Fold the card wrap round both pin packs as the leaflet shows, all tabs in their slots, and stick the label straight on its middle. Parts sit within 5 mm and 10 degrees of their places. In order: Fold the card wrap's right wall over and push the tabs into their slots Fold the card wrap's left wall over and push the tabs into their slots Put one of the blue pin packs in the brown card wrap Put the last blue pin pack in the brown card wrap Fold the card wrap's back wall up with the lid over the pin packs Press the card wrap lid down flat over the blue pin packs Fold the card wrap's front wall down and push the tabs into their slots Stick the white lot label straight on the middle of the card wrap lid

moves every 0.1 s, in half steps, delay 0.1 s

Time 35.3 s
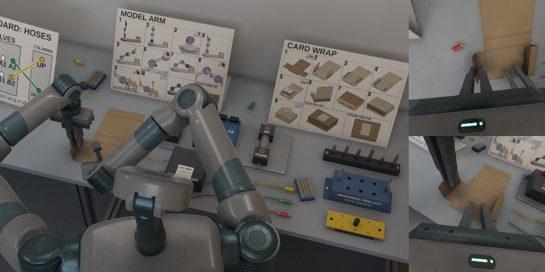C551 R432874522488565575599500516022e504784502 L407869533497600501597503477003e355817469

L500500500
hold
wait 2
L494502502504500514500e507484511
L490506503505500528500e514466519
L486514504509500539500e522456527
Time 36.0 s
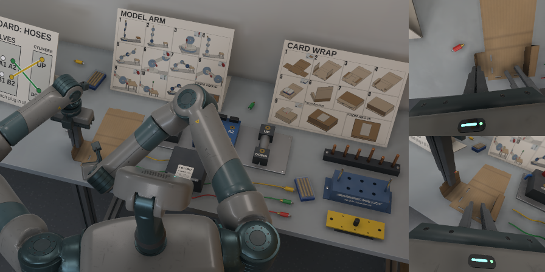C551 R432874522488565575599500516022e504784502 L406870533492600502597508477002e355815470

L486522504511500547500e529454531
L488524503511500547500e539454537
L494522502510502545500e546456539
L498516501509502539500e548454539
L500510500507502533500e544458533
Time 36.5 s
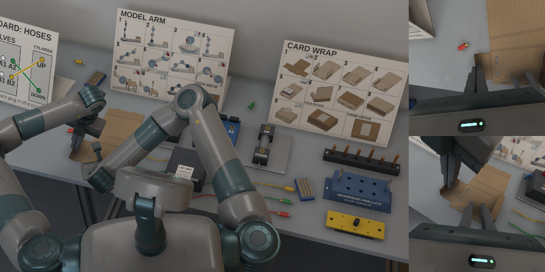C551 R432874522488565575599500516022e504784502 L404873534462592509589539479002e362805477

L502498499e531460523
L506484498502500508500e518460514
L514466496499500498500e506450507
Re505516503 L521454494498500492500e505450505
L531448493497500490500e505456503
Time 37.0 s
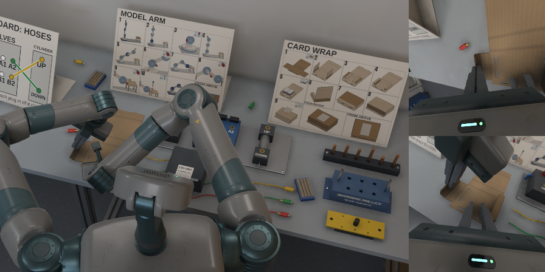C551 R432874522488565575599500516022e504784502 L406869533456589511587545479002e366796480

L539452491497500490500e512458507
L535464492e517460508
L529474494499500496516e517462508
L519484495499500496500e509474504
L515482496497500490518
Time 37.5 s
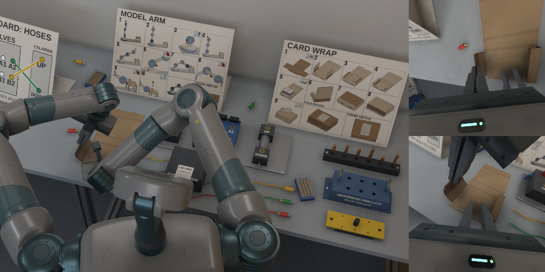C551 R432874522488565575599500516022e504784502 L412863532461592510589540479018e368789481

L508482498495500481500
L498474501492500469500
L479474506489500461500
L459480511491500459500
L444492513491500459500
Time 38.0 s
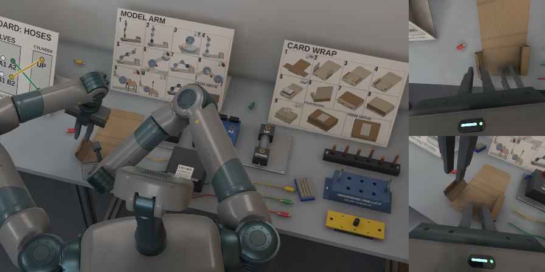C551 R432874522488565575599500516022e504784502 L410859532479598505595521477022e359788475

L434500516491500461507
L434512516493500467500
L438524515493500475514
L458532512495500483500
L483534505496500485500
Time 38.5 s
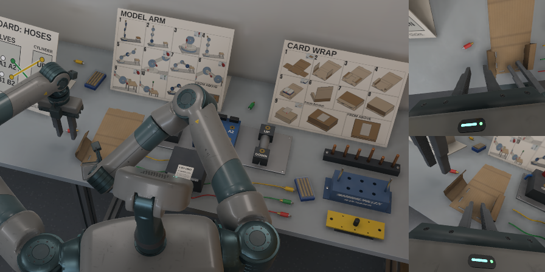C551 R432874522488565575599500516022e504784502 L398861535501600500597499477037e349793467

L516528498496500478500
L541520491494500471500
L551516488493500467500
L553514488492500465500
L549520489493500469500
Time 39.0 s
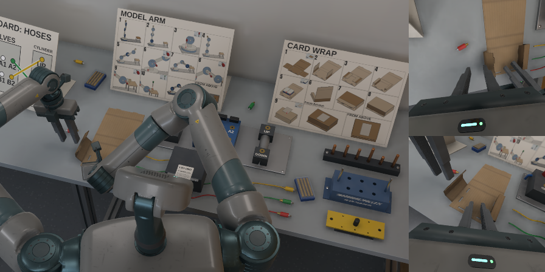C551 R432874522488565575599500516022e504784502 L404866534520598495595480477037e347800465

L543526490493500475497
L535532492495500483500
L529534494
L524532496
L520526497500500500496
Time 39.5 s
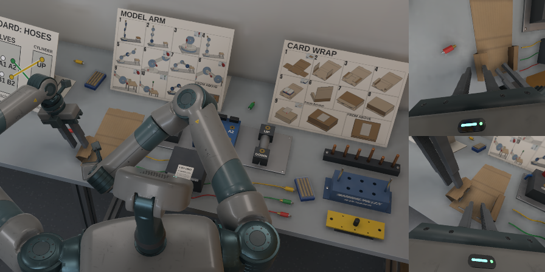C551 R432874522488565575599500516022e504784502 L411871532531595493592468478034e347805464

L517520495501500502500
L515514496502500508497
L515506496504500515500
L518500497506500523497
L522496496507500531500
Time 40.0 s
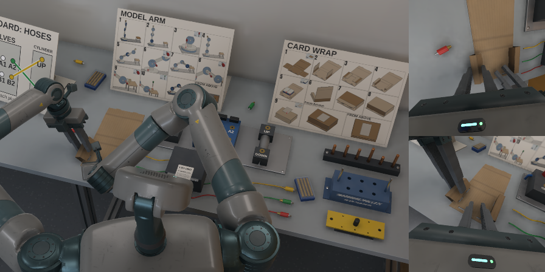C551 R431874522488565575599500516022e504784502 L413873532525597494594474478026e348805466

L526494495508502535496
L526494495507502531500e536470534
L524498496507502525500e533472530
L515504496505500517500e522482519
L510508497503500512495e516492514
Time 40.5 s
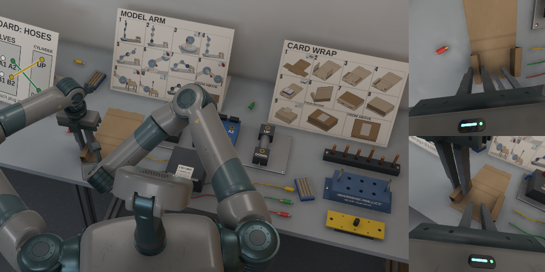C551 R431874522488565575599500516022e504784502 L417872531505600499597495477023e354799471

L504514499e508506506
L502518499498502499500
L498522501496502495500
L494522502
L496516501499500498500
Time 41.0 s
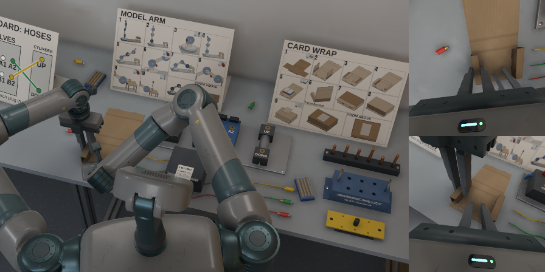C551 R432874522488565575599500516022e504784502 L417874531504600499597496476021e354800472

L498512501501500504500
L504508499503500510500
L508506498504500514500
L510504497
hold
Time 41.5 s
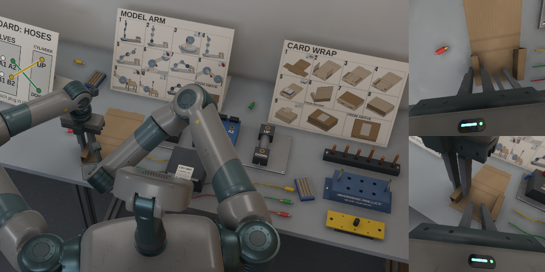C551 R432874522488565575599500516022e504784502 L417874531499600501597501477020e356799473

hold
hold
hold
R505518496 L506500498498502501514
R505506496 L504496499
R508488498485500498500 L502486499
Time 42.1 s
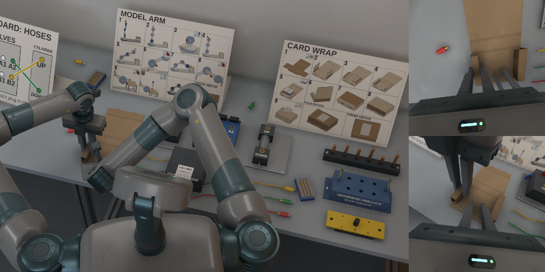C551 R432874522488566574599500516022e505783502 L417874531497600501597503477020e356799473

R512468497478500496500 L502470499
R518442497467500494500 L499444498
R523422494461500494500e569430508 L497426497
R533416493468500496500e568430504 L496434499
R542416495481498497500e569432502 L497452503
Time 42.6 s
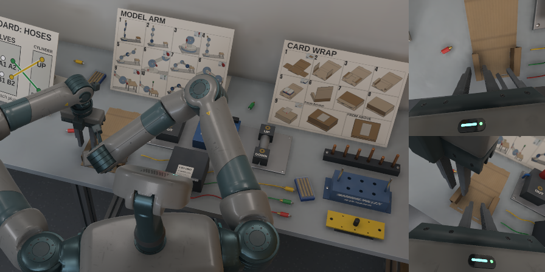C551 R435864522491580560599500516022e515773503 L416865531498600501597502476034e356794473

R558410492488490495500e578428497 L496466507
R575398492491480488500e595418492 L496470509500504500500
R596394486489468482500e621414488 L494472514500524500500
R616402478486460479500e642420482 L491474519500548500514
R637424471485454477500e660438479 L488482524498566501500
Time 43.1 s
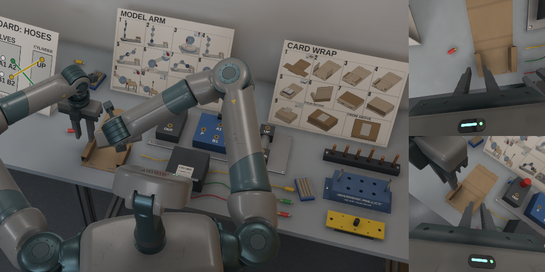C551 R450845520489585552595494530022e535757502 L415859534498600501594502466039e356791473

R650450465483452478500e674460475 L485488529498576501523
R659474459483450478500e676480470 L483496529498578501500
R662492456484450480509e679496463 L481500530500578500514
R663500453485448481500e680510455 L481504530500580500500
R663506453485448481521e684520445 L481506530500580500513
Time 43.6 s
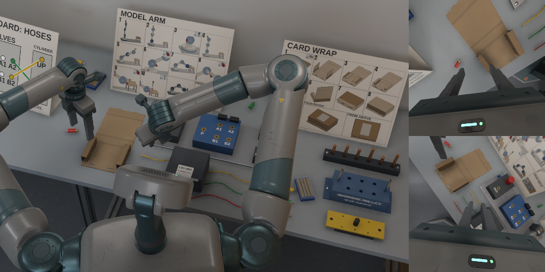C551 R480839513486591539578486561031e570751495 L411858540499600500564501423075e357791474

R665508453485448483500e683530433 L483508529500580500500
R665508453485446483513e679538420 L483508529498580501514
R665508453486446485500e675546406 L481508530500580500500
R665508451486446487513e668554394 L481508530499580498510
R662510449487446489500e659566386 L481508528499578498500
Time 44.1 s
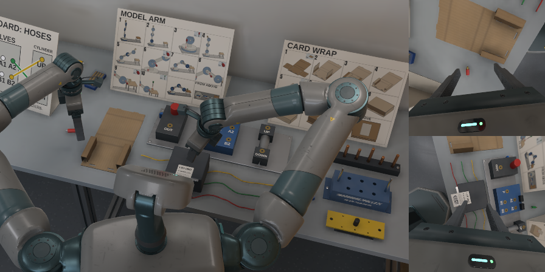C551 R513840504484596525549486586070e606758478 L408860546499600500514500401112e359792476

R662510447485444490514e650570376 L481508528500578500500
R660514441485444492500e634578370 L482508526500570500500
R659516436486444494513e620584363 L484508523500560500500
R654520427486444495500e606590359 L484506519500542500500
R650526419486444495515 L488504516
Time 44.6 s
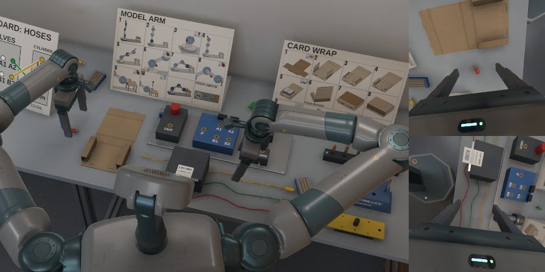C551 R544842493482598510513493599097e634774451 L404862552500600500469500405112e362794477

R645530410487444497500
R642532405487446499500
R639534404491460498500
R636534407493474498500
R627534411
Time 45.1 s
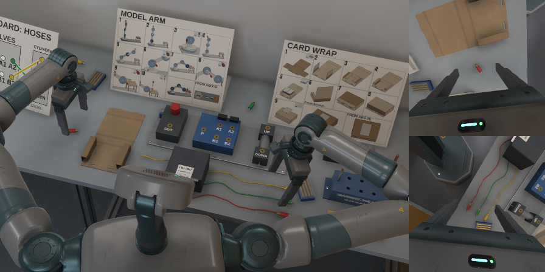C551 R572848476480598498481498598112e647795420 L404862553500600500465500406112e363794478

R615530421e509596365
R596524434
R575518448
R547512466
hold
